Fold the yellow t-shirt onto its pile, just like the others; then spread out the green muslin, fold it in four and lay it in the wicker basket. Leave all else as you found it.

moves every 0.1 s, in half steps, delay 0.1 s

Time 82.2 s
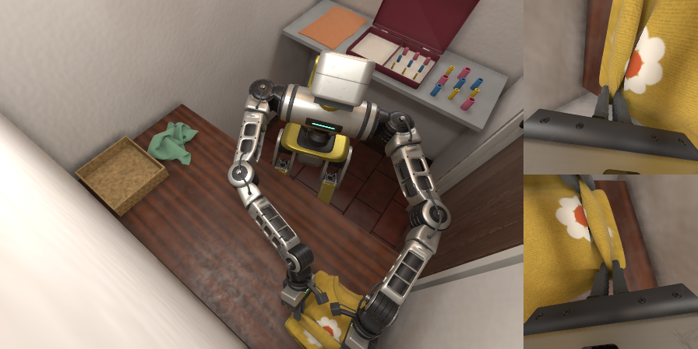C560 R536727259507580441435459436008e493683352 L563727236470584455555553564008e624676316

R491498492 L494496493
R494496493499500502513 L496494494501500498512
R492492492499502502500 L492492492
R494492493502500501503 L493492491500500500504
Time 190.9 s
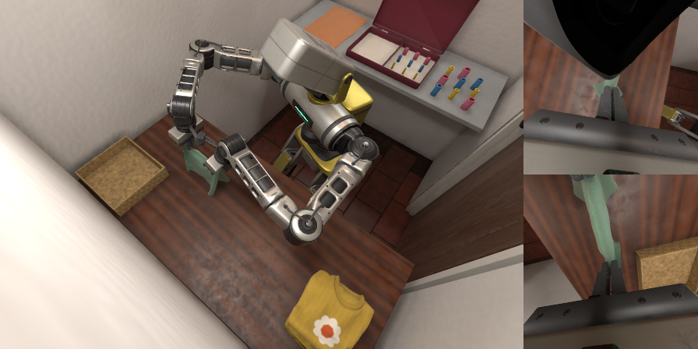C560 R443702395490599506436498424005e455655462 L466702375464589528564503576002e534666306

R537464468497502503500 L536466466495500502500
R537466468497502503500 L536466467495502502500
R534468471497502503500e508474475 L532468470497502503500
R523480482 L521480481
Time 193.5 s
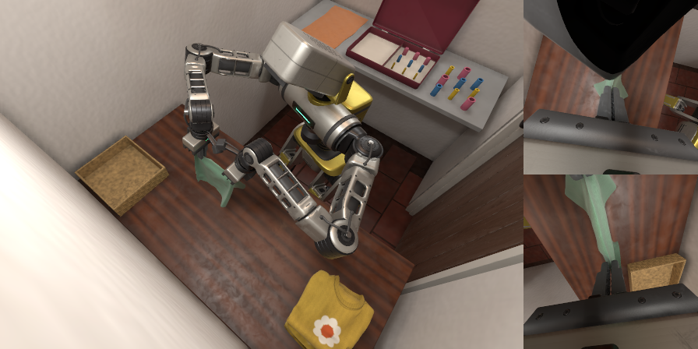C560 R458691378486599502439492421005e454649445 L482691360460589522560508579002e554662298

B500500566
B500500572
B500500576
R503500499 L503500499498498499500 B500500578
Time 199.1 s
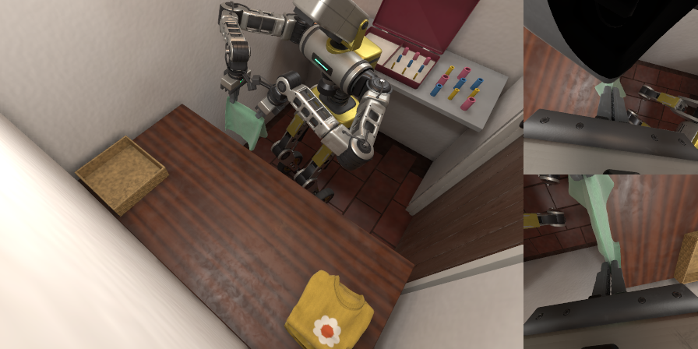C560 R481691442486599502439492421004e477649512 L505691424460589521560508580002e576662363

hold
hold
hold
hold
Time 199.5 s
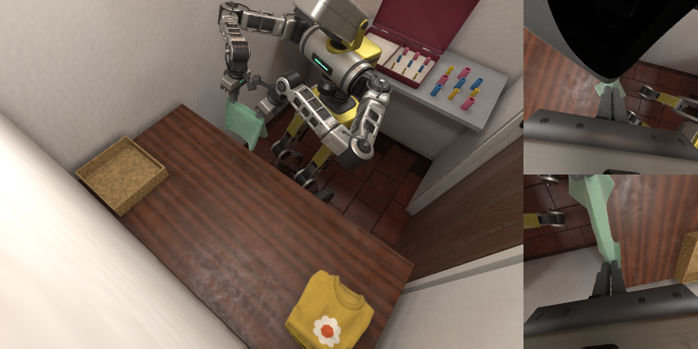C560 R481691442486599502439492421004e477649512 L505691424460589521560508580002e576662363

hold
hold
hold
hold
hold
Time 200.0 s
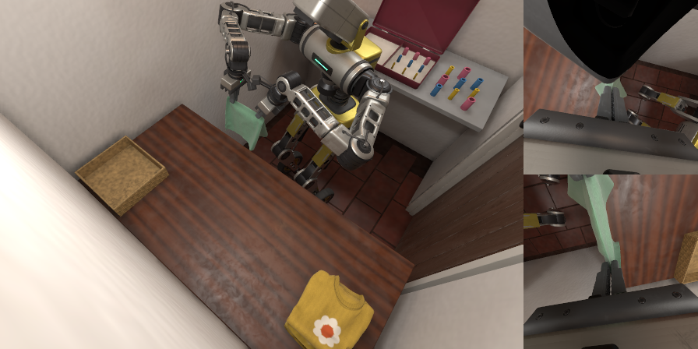C560 R481691442486599502439492421004e478649512 L505691424460589521560508580002e576662363

hold
hold
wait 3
R480508517503502499500 L478508517503502499500
R456516536504502500500 L455516533505504498500
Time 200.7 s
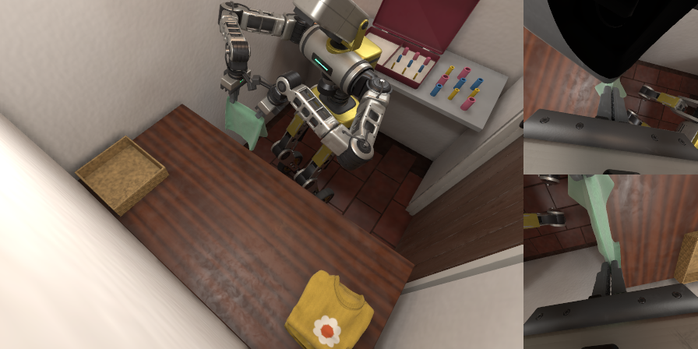C560 R481691442486599502439492421004e478649512 L505691424460589521560508580002e576662363

R446522544506502501500 L445520542505504498500
R449522543507502499500 L448520541506502501500
R450518540507504499500 L449518539506502501500
R450518542506504501500 L449518539506504501500
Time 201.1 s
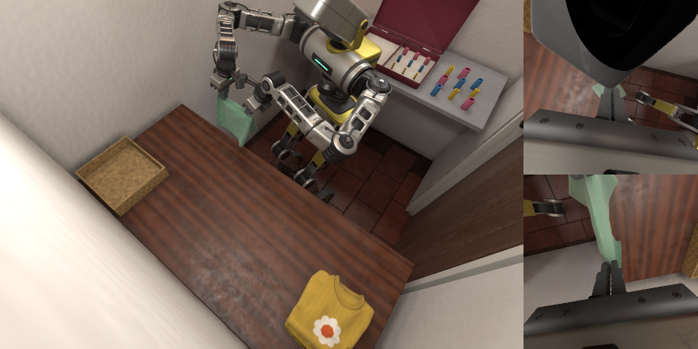C560 R470695452487599507438497422004e476652519 L494695433461588526562504578002e566664369

R450520542506502501500 L448520541505504498500
R450522540506502501500e499506528 L449520539507502499500
R453524530504502500500 L451522527506502501500
R455526520504502500500 L455526518504502500500
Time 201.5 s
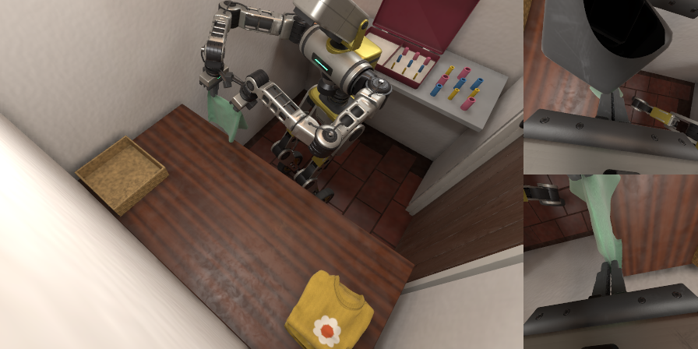C560 R459700461487598511436500423004e475654525 L482699441463588531564499577002e556667376

R457530514504500500500 L457530514504502500500
R457530510504500500500 L458530512504502500500
R460526498505500498500 L460526496504500500500
R465524481505500498500 L465524481505500498500
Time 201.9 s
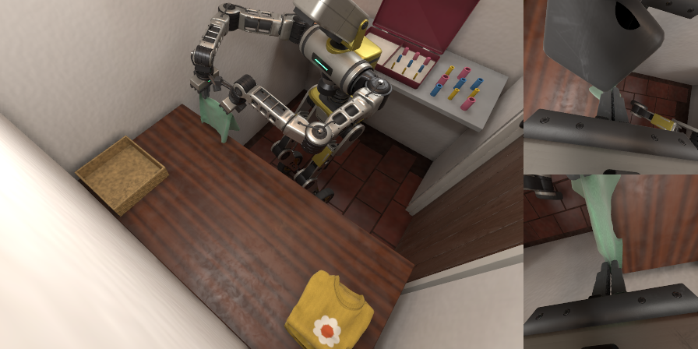C560 R451705463488598514436503423004e475657525 L474705444464587534565497576002e550671383

R466524472503500497500 L466522472
R467522471503500499500 L467522471503502499500
R469524471503500499500 L469524471503502497500
R472524469 L472524469
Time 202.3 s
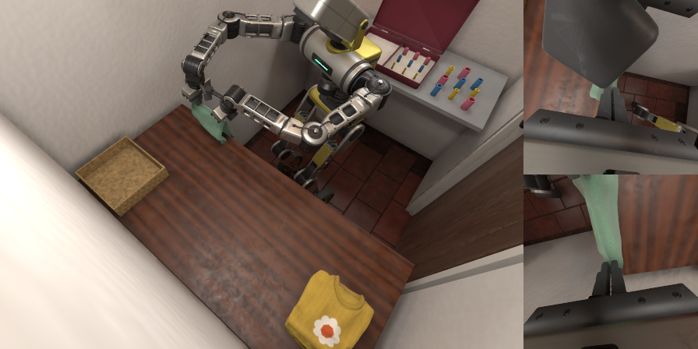C560 R442711458490598518436507424004e475660516 L465711438466586537565493575002e548674386

R473524467503500499500 L473524467
R475524467 L475522467500500500500
R483514480 L484514480
hold
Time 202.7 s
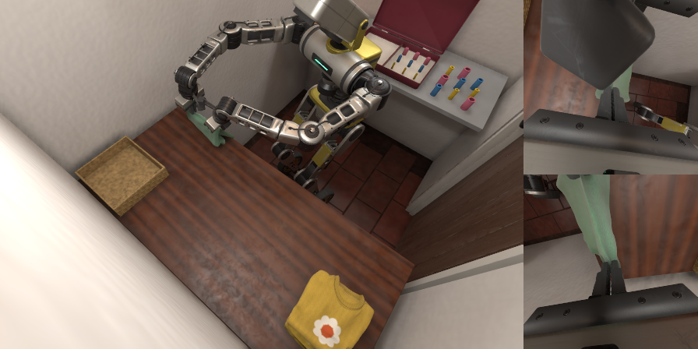C560 R437716451491598519436509424004e477663504 L460716431467586538566492575002e547676388

L500500500500500500500
R500500500
hold
hold
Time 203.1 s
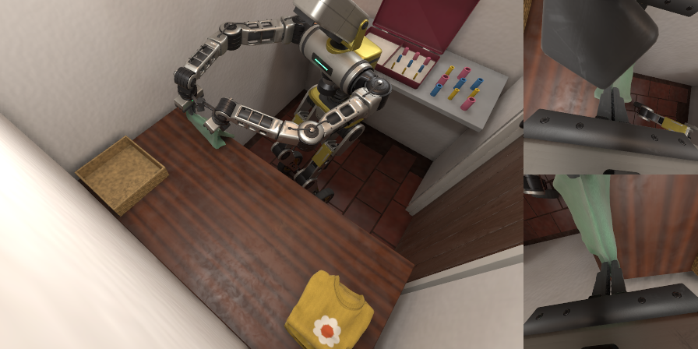C560 R436716451491598519436509424004e477663503 L460716431467586538566492575002e546676389

hold
B503500500
B513500500
B528500500
B542500500
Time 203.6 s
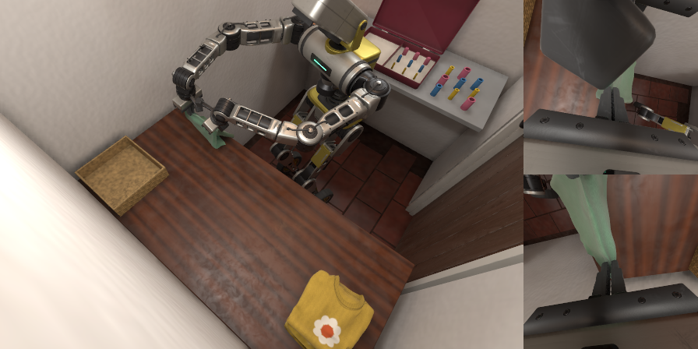C560 R434716449490598519436508424004e476663502 L457716430467586538566492575002e545676388

B552500500
B557500500
B558500500
B553500500
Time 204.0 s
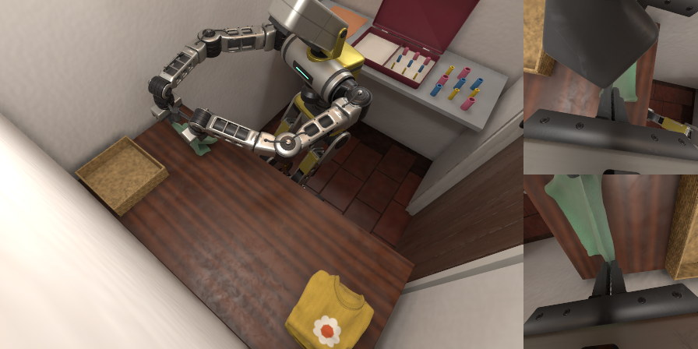C560 R414716437491598519436509424004e458663491 L438716417467586538566492575002e527676377

B544500500
B531500500
B516500500
hold
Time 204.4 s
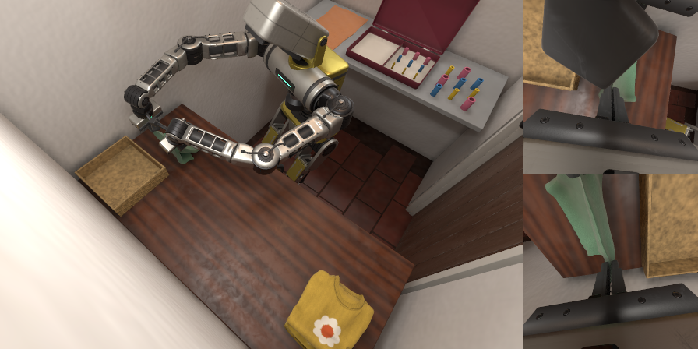C560 R400717428491598519436509424004e441663480 L423716408467586538566492575002e510676366

hold
R502498501 B500500500
B503500500
B505500500
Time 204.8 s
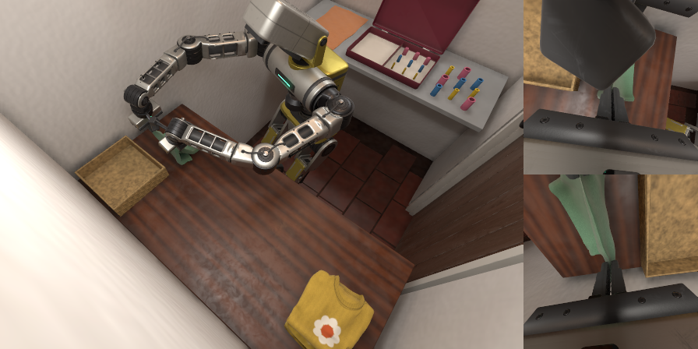C560 R399716427491598519436509424004e440663480 L423716408467586538566492575002e509676366

B505500500
B506500500
B507500500
B507500500
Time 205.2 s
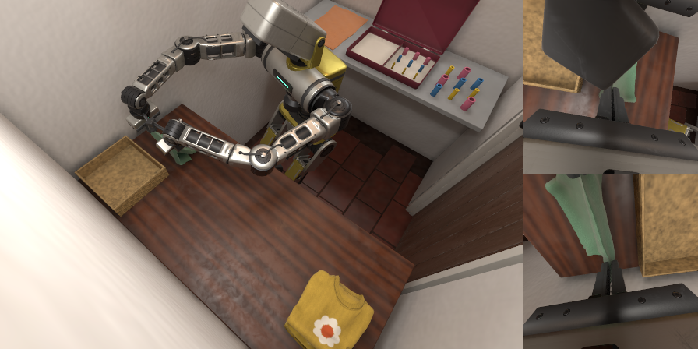C560 R398716426491598519436509424004e439663479 L421716407467586538566492575002e508676364

B508500500
B509500500
B509500500
B509500500
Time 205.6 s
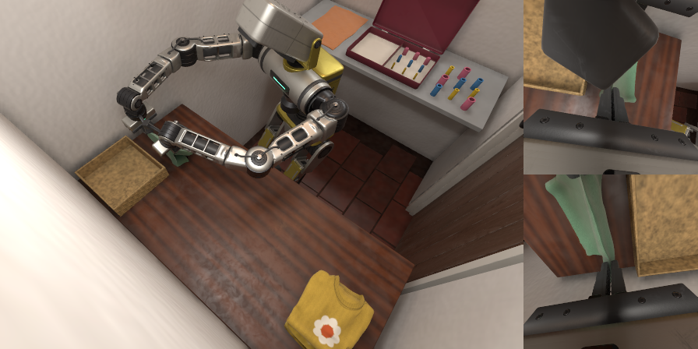C560 R394716424491598519436509424004e436663477 L418716405467586538566492575002e505676363

B510500500
B510500500
B510500500
B511500500
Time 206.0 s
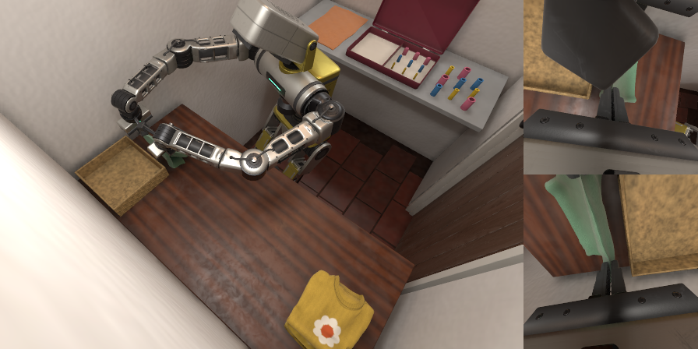C560 R391716422491598519436509424004e432663474 L414716402467586538566492575002e501676360

B511500500
B511500500
B511500500
B510500500
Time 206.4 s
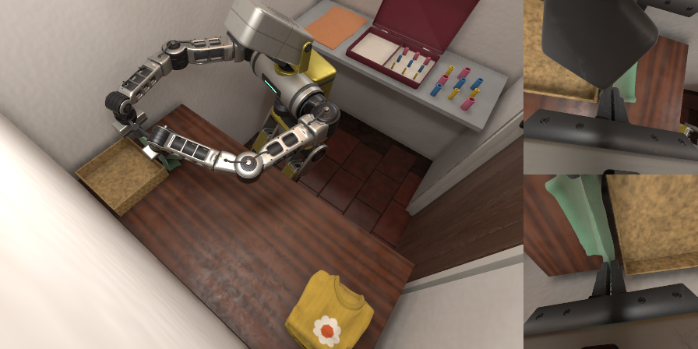C560 R387716419491598519436509424004e428663472 L410716400467586538566492575002e497676358

B510500500
B510500499
B510500499
B509500500
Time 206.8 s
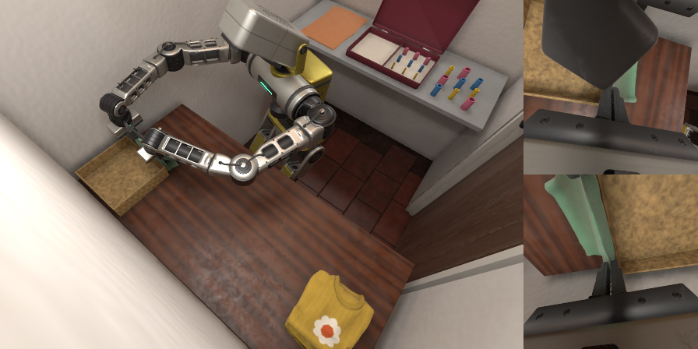C560 R383716417491598519436509424004e424663470 L406716398467586538566492575002e493676356

B509500501
B508500500
B507500500
B507500500
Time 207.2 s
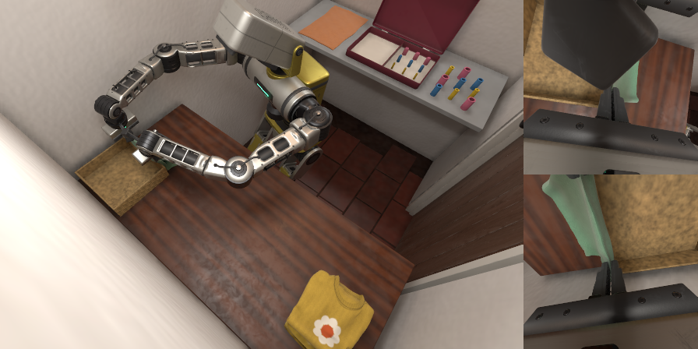C560 R380716415491598519436509424004e421663468 L403716396467586538566492575002e490676353

B506500500
B505500500
B504500500
B504500500
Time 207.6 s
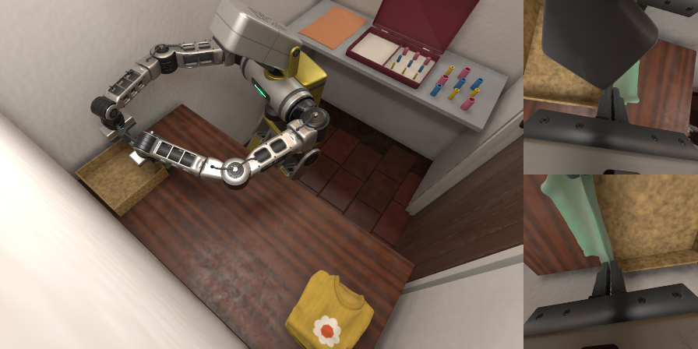C560 R378716414491598519436509424004e419663466 L401716394467586538566492575002e488676352

hold
B501500500
hold
hold
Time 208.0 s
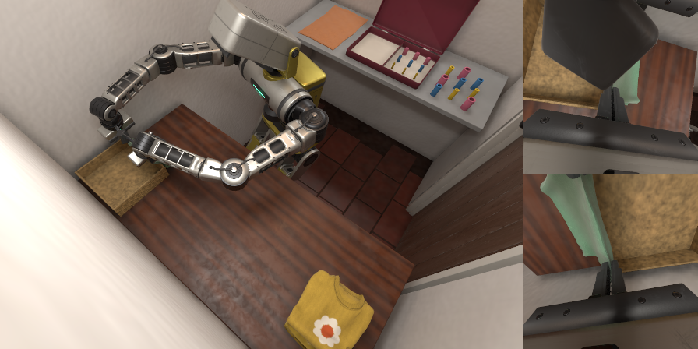C560 R377716413491598519436509424004e418663466 L400716394467586538566492575002e487676351

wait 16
R488510488497500503500 L488510488497500503500
R477520477492500508500 L477520477494498504500
R472526473491498507500 L473526471494498504500
R471524472490498509500 L471524472493498506500
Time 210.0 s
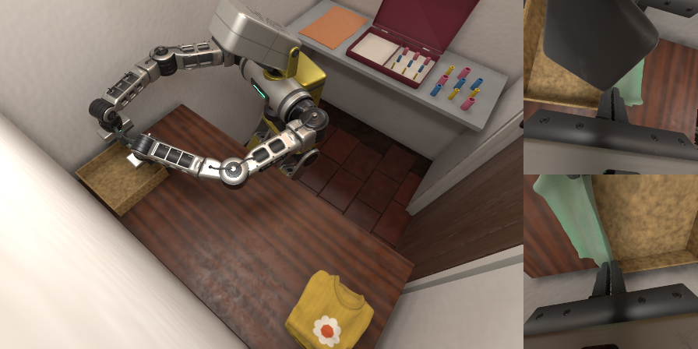C560 R375719411488598516436505424004e419664464 L398718392466587536565495576002e486676353

R471524470490498509500 L472522473493496506500
R471522470490500509500 L473524471493496506500
R469522470489500511500 L469524470492496509500
R468522467486498513500 L467522466489496511500
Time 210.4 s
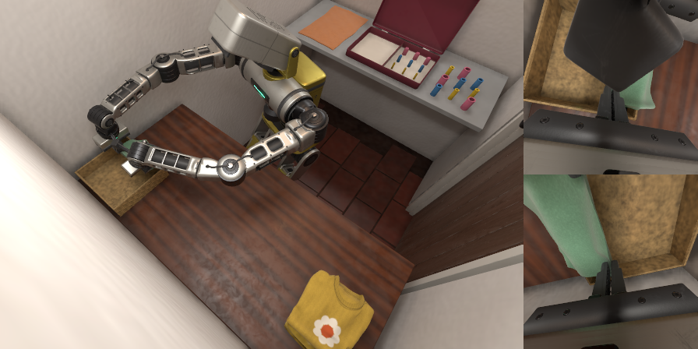C560 R368724405483598509436496423004e421667458 L392723385461587531564501577002e484678356

R467522466483498514500 L467520466487496510500
R468522467483498514500 L468518467487496510500
R475520472486498512500 L475516472489496511500
R480516476489498511500 L480516476492496509500
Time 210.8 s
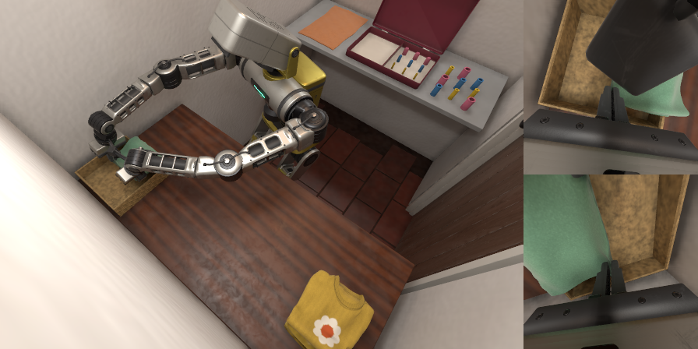C560 R362728399475597499438483423004e422671455 L386727379455586524561510578002e482678361

R483516480489498511500 L483516480492498508500
R483516480489498511500 L484516480492498508500
R483516480490498509500 L483514480492498508500
R485518478490498509500 L483516480492496508500
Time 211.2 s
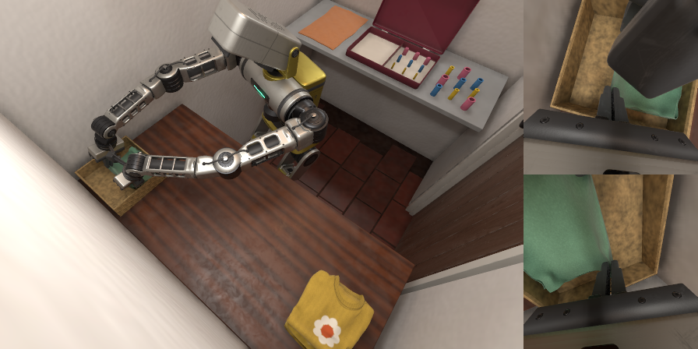C560 R357732393466594489441470425004e423674453 L381731374449584517559520579002e481680363

R484518482490500509500 L484516482492496508500
R485518485490500509500 L487516484492498508500
R487518484491498507500 L487516486492498508500
R487518484491498507500 L487516484492496508500
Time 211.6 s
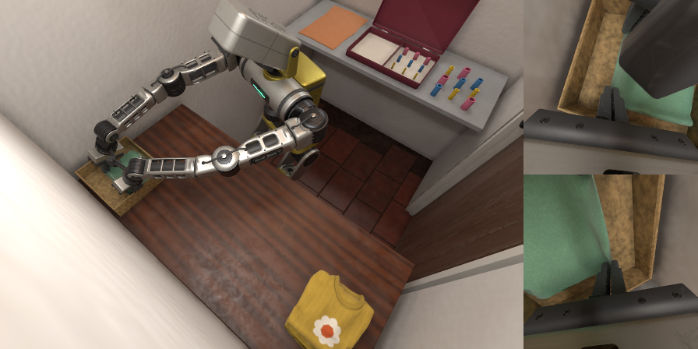C560 R354736389461590482444461427004e425677451 L378735370444582511556527578002e480681367

R487518484492500508500 L487516486492496508500
R488518486492500508500 L487516486492498508500
R493510491 L491510490
hold
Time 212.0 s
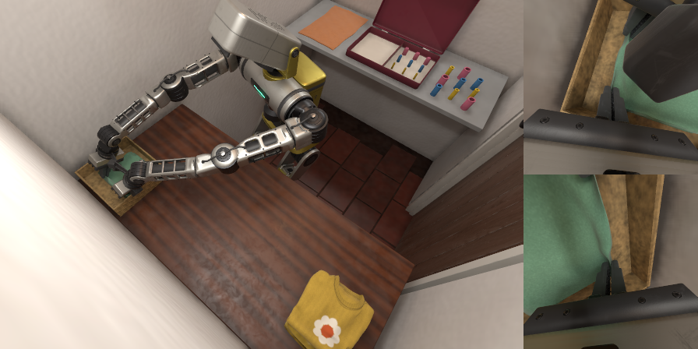C560 R352740386456587477447454429004e427680448 L375738366439579506552535578002e479683371

hold
L500500500
hold
hold
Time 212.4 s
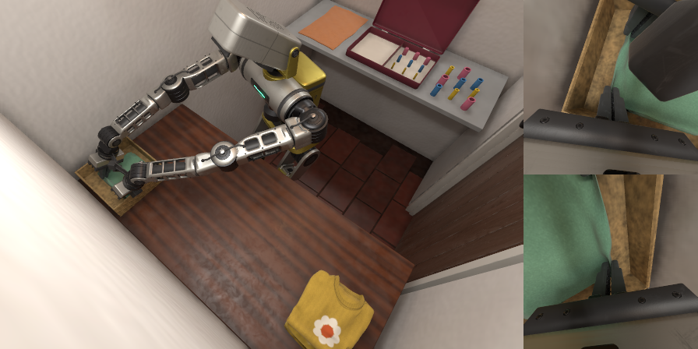C560 R351740385456587476447453429004e428680447 L375739366439579505552535578002e479683372

hold
R495498496497500503510 L497498497497498501512
R492498492496498505513 L494496493497498503515
R494498493497498503500 L492494492496498505500
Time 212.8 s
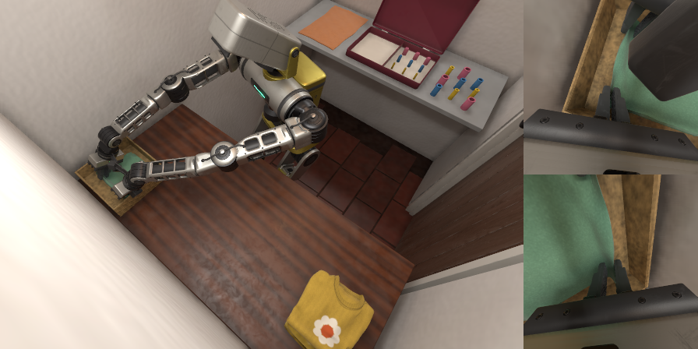C560 R351740385455586475448452430017e427680447 L374738365438579504551536578017e479683372

R495496491497500503503 L494494493496498505504
R494496493496500505500 L494494493
R494496493496500505504 L494496493497500503503
R493498495495500502500 L493496495497500503500
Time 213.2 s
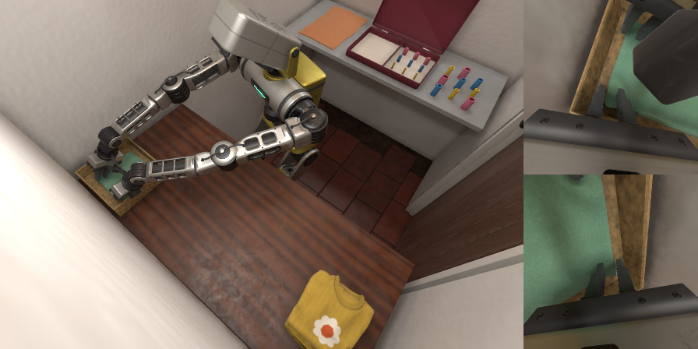C560 R350739383453584472450448431024e428681446 L373737364436577501549540577024e478682373

R497498492495500502500 L494498493497498503500
R497498497 L497496497
hold
hold
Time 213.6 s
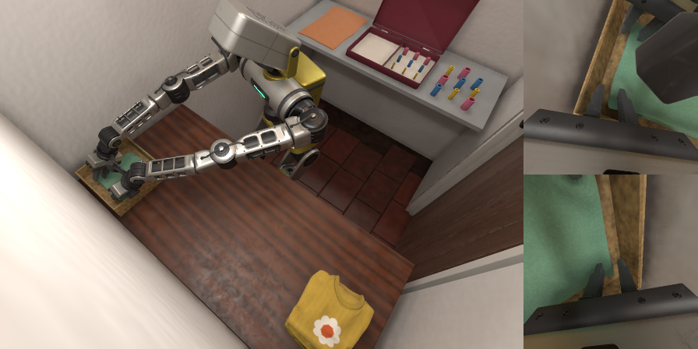C560 R349739383452582470450446432024e428681447 L372737363435576499548542577024e478682374

R501500498
hold
hold
R506480502503500499500 L507478499500502500503
R509458504505500498504 L518458499503502497504
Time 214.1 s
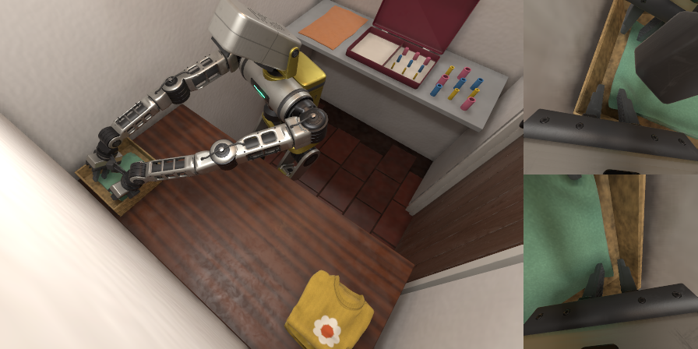C560 R349739382452582470450446432024e428681446 L372737363435576499548542577024e478682373

R510448507506500496500 L528450497
R515450506505500493510e484464522 L529448499504502495511
R527450509508502491500 L545448502506502492500
R540448513512502488511 L564446508509502489510
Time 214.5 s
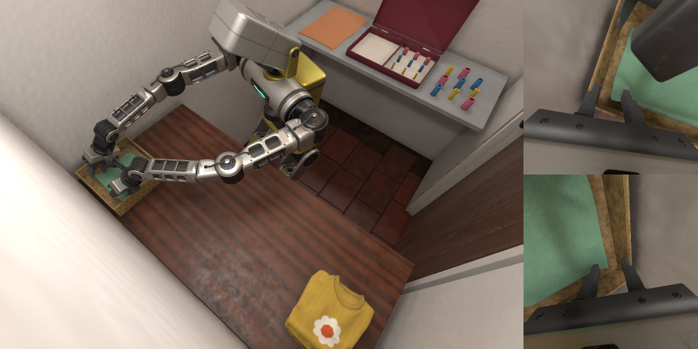C560 R351729383454585473449450430039e424675452 L377727362437577501550540577039e484678358

R547446511513500486500 L574448510507504488500
R547446513513500486510 L574446510507504488511
R547446513514502487500 L571446511508502486500
R548448514514502487506 L574448510508502486506
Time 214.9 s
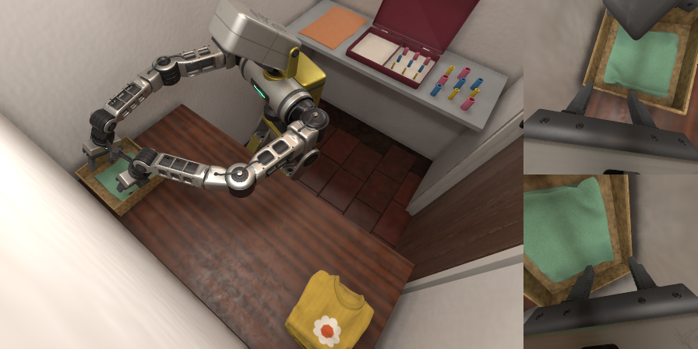C560 R360718386462590481444461427060e421667456 L391715364443582507554531578060e493672343

R548460514512500488500 L583464509506504485500
R547476518509500489506 L592478509504502486505
R548484516509502489500e497482518 L596486510504502486500
R546482515509502489506e499480513 L597486511504502486506
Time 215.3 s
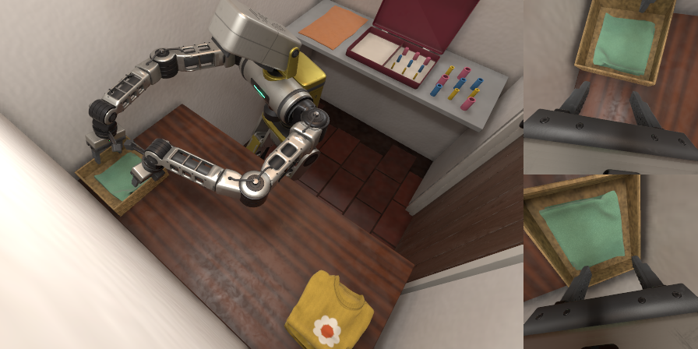C560 R371709389470595490441473424072e420661459 L409707366451587511558523578071e503667334

R546482515509500489500 L598486509503502484500
R547484518509500489505 L598486509503502484506
R547482518507500488500 L596484508502502486500
R547482518507500488506 L596484508504502486506
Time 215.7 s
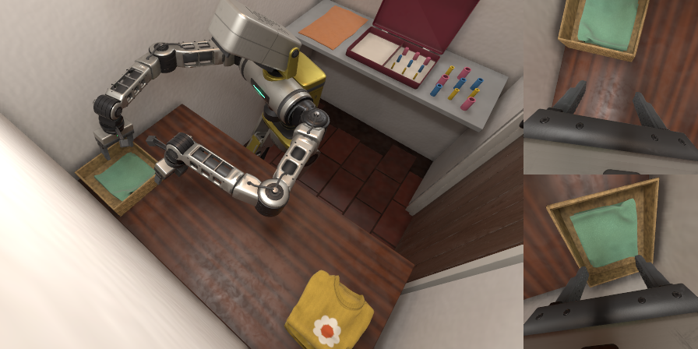C560 R381705393477597496438483423083e420658462 L431704368460591513561516578083e515665326

R548482516509502489500 L597486511504502486500
R546482515509502489506 L598486509502502486505
R546482515509500489500 L598486509502502486500
R545482517509500489505 L596486510503502484506
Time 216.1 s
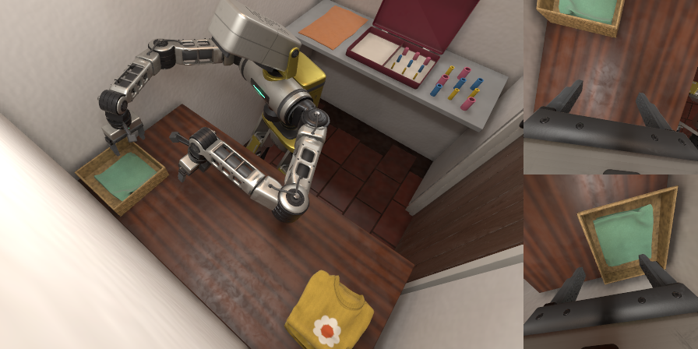C560 R391701396485599502437492423095e419656464 L452700370469594514562509578094e527663321

R548482516509500489500e499484506 L596484510503502484500e556484491
R543482516508502491500 L590484508504502486500
R528488512 L559490505
R509498504502500496500
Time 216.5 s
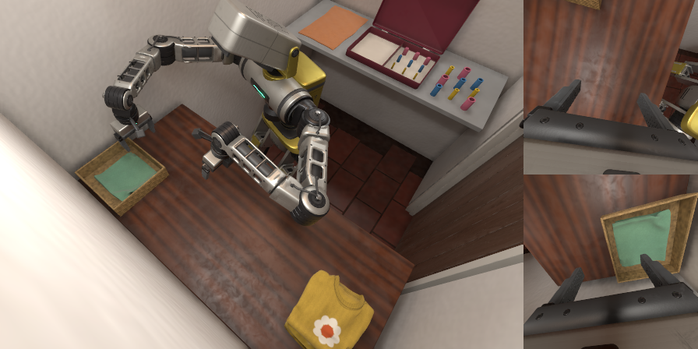C560 R401697400493599509436502423100e419653465 L472697372478596516564502577100e539660319

hold
L497500501501500498500
hold
hold
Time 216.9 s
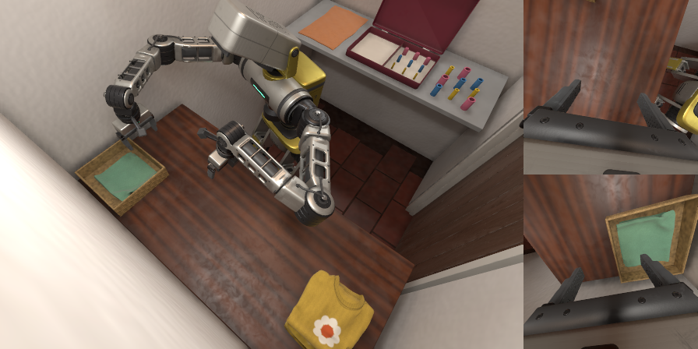C560 R402697400494599509436504423100e419653465 L475697372480597517564500577100e540660319

hold
hold
hold
hold
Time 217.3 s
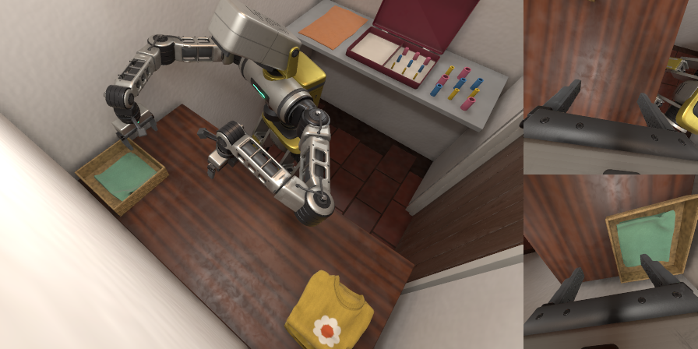C560 R402697400494599509436504423100e419653465 L475697372480597517564500577100e540660319

hold
hold
hold
hold
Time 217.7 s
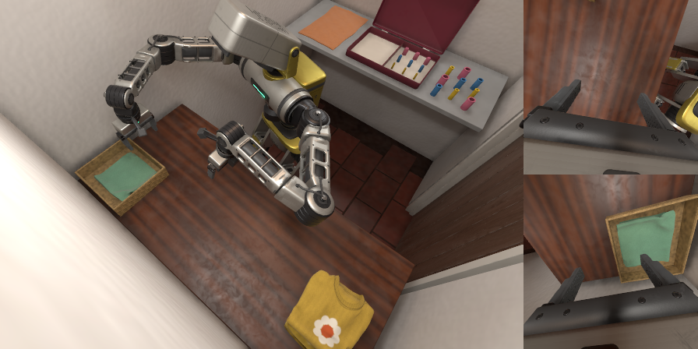C560 R402697400494599509436504423100e419653465 L475697372480597517564500577100e540660319

done
